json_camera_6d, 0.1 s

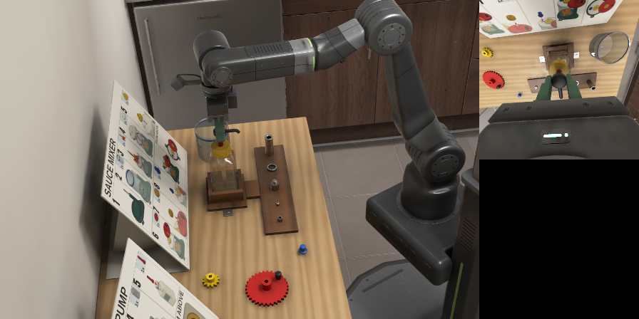R -46 -66 1712, 6 75 66, -5 -66 75, 28. Base. Camera 1278, -7 -75 -66
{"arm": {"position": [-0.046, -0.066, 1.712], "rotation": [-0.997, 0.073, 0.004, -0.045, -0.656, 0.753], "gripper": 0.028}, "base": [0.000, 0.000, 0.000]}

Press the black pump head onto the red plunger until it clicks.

{"arm": {"position": [-0.046, -0.060, 1.716], "rotation": [-0.996, 0.085, 0.014, -0.045, -0.656, 0.753], "gripper": 0.019}, "base": [0.000, 0.000, 0.000]}
